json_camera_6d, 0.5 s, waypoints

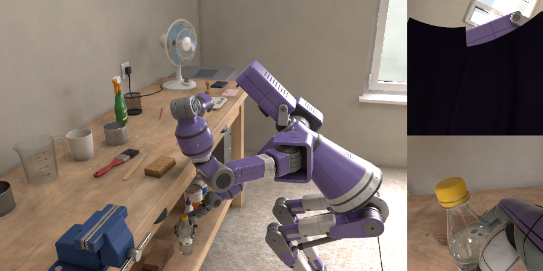R -89 481 1830, -17 90 -39, -97 -8 23, 54, tips 15 11 124, 20 79 126, 4 82 126, -12 80 122. L -6 -75 1400, -10 39 91, -61 70 -37, 54, tips 15 -13 124, 21 -82 125, 4 -81 125, -12 -82 122. Camera 1529, -4 -92 -40
{"right": {"position": [-0.089, 0.481, 1.830], "rotation": [-0.179, -0.421, -0.889, -0.969, -0.082, 0.233], "gripper": 0.054, "thumb": [0.015, 0.011, 0.124], "index": [0.020, 0.079, 0.126], "middle": [0.004, 0.082, 0.126], "ring": [-0.012, 0.080, 0.122]}, "left": {"position": [-0.006, -0.075, 1.400], "rotation": [0.789, 0.591, -0.169, -0.606, 0.705, -0.369], "gripper": 0.054, "thumb": [0.015, -0.013, 0.124], "index": [0.021, -0.082, 0.125], "middle": [0.004, -0.081, 0.125], "ring": [-0.012, -0.082, 0.122]}}

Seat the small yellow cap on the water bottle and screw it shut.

{"right": {"position": [-0.089, 0.493, 1.835], "rotation": [-0.178, -0.421, -0.889, -0.969, -0.082, 0.233], "gripper": 0.040, "thumb": [0.018, 0.046, 0.116], "index": [0.020, 0.061, 0.122], "middle": [0.005, 0.071, 0.124], "ring": [-0.011, 0.075, 0.121]}, "left": {"position": [-0.006, -0.075, 1.400], "rotation": [0.789, 0.591, -0.169, -0.606, 0.704, -0.369], "gripper": 0.054, "thumb": [0.016, -0.013, 0.124], "index": [0.021, -0.082, 0.125], "middle": [0.004, -0.081, 0.125], "ring": [-0.012, -0.082, 0.122]}}
